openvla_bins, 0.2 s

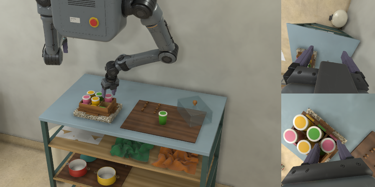R -193 3 2331, -16 69 71, 86 -25 44, 56. L -501 -251 2470, 1 87 50, 29 -48 83, 94. Base. Camera 1288, 0 -87 -50

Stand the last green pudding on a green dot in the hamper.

141 125 118 128 140 133 180 128 128 128 128 128 128 255 128 128 128
